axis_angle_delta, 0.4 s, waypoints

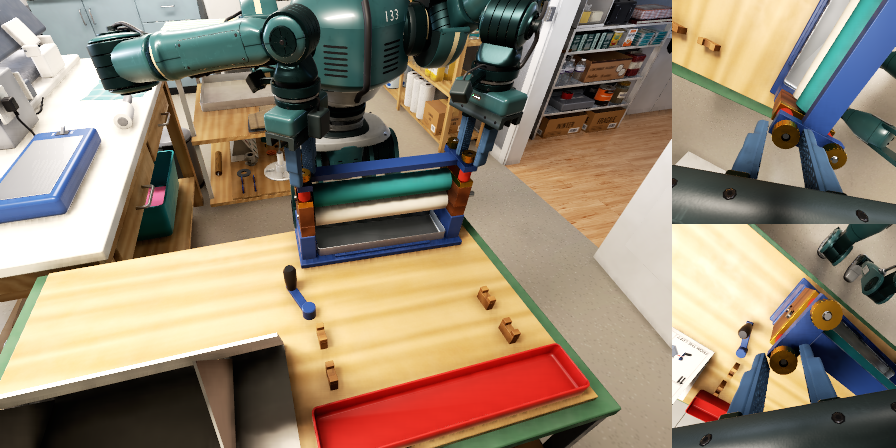R 430 -197 220, 0 0 -100, -77 64 0, 33. L 446 105 221, 0 0 -100, -97 -24 0, 33. Base. Camera 934 -265 548, -73 18 -66, 25 97 -1

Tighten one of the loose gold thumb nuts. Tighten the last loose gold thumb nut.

right position: 0.0 0.0 0.0; rotation: 0.00 0.00 -1.00 20.4; gripper: 1.4
left position: 0.0 0.0 0.0; rotation: 0.00 0.00 -1.00 19.6; gripper: 1.4
base: 0.0 0.0 0.0
